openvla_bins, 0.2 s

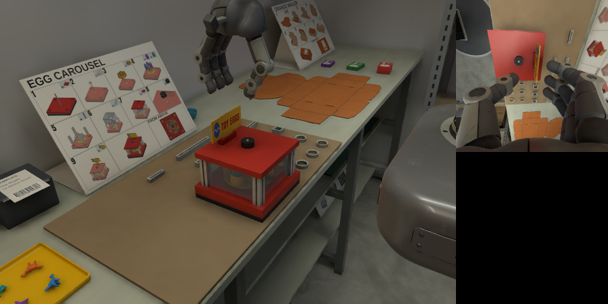R 13 -142 780, -4 84 53, -82 -34 47, 49, tips 0 -38 176, 30 35 178, 0 35 178, -30 35 178. Base. Camera 1314, -4 -88 -48

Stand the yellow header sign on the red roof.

143 115 107 128 128 128 83 128 128 128 128 128 128 128 128 128 128 128 128 128 128 128
